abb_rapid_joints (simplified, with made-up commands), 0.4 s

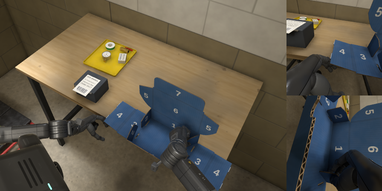R joints 66 33 -80 101 20 -62 13, 572 -101 903, 53 -39 -75, 61 79 2, 0, tips 11 38 124, 25 49 124, 5 50 123, -10 43 56, -22 42 51. L joints 20 66 -45 117 23 -34 102, 454 238 849, 25 -63 -74, -92 -39 1, 60, tips 15 -10 124, 23 -85 125, 6 -84 125, -10 -41 66, -22 -39 59. Torso joints 305. Base. Camera 5 -254 1870, 54 35 -77, 54 -84 0
T_ROB_R: MoveAbsJ [65.9,33.0,-79.6,101.4,19.7,-62.4,12.7], v10, fine, tool0;
T_ROB_R: g_MoveTo 0.0;
T_ROB_R: Set_thumb [11.3,38.0,123.6];
T_ROB_R: Set_index [24.9,48.9,124.3];
T_ROB_R: Set_middle [4.9,50.0,123.3];
T_ROB_R: Set_ring [-10.1,43.4,55.6];
T_ROB_R: Set_little [-21.8,41.8,50.8];
T_ROB_L: MoveAbsJ [19.9,66.1,-45.2,116.7,23.0,-33.6,101.8], v10, fine, tool0;
T_ROB_L: g_MoveTo 59.9;
T_ROB_L: Set_thumb [15.2,-9.7,124.4];
T_ROB_L: Set_index [23.1,-84.9,125.4];
T_ROB_L: Set_middle [6.4,-84.3,125.3];
T_ROB_L: Set_ring [-10.1,-40.6,65.7];
T_ROB_L: Set_little [-21.7,-38.9,59.2];
Set_torso [304.6];
Set_base [0.0,0.0,0.0];

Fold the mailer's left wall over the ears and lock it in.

T_ROB_R: MoveAbsJ [65.2,32.9,-80.2,100.0,19.9,-61.4,12.4], v30, fine, tool0;
T_ROB_R: Set_thumb [20.0,72.6,105.7];
T_ROB_R: Set_index [19.4,35.2,117.9];
T_ROB_R: Set_middle [5.0,37.4,115.9];
T_ROB_R: Set_ring [-10.2,43.7,55.4];
T_ROB_R: Set_little [-21.0,41.0,51.4];
T_ROB_L: MoveAbsJ [27.5,64.4,-46.8,126.1,20.0,-49.1,99.8], v150, fine, tool0;
T_ROB_L: g_MoveTo 59.7;
T_ROB_L: Set_thumb [15.3,-9.4,124.4];
T_ROB_L: Set_index [23.5,-84.3,125.5];
T_ROB_L: Set_middle [6.4,-84.2,125.3];
T_ROB_L: Set_ring [-10.2,-40.0,65.0];
T_ROB_L: Set_little [-21.2,-38.1,58.7];
Set_base [-0.1,0.1,0.0];
